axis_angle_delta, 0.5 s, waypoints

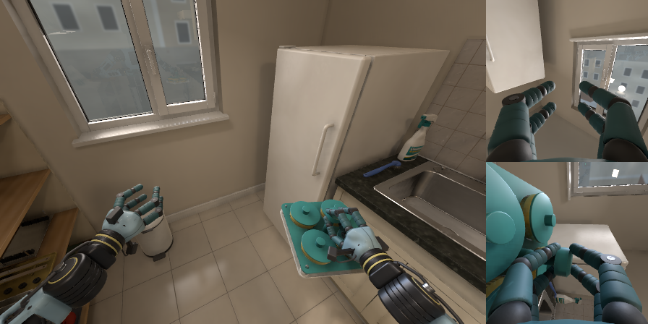R 491 -259 691, 98 16 -14, 14 3 99, 11, tips 19 -16 131, 19 11 130, -19 11 129, -19 -18 131. L 517 258 744, 98 -17 -1, 17 98 0, 34, tips 19 25 131, 19 -25 131, -19 -25 131, -19 25 131. Base. Head 0 34. Camera 143 -2 1111, 82 0 -57, 0 -100 0

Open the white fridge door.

right position: -0.1 0.1 0.4; rotation: 0.20 -0.98 0.03 0.4; gripper: 0.0; thumb: -0.1 2.8 -1.5; index: 0.0 -3.5 -2.5; middle: 0.0 -3.4 -2.5; ring: 0.0 4.1 -2.7
left position: -0.1 0.1 0.0; rotation: -0.99 -0.12 0.03 0.1; thumb: 0.0 0.0 0.0; index: 0.0 -0.1 0.0; middle: 0.0 -0.1 0.0; ring: 0.0 -0.1 0.0
base: 0.7 0.8 -0.8
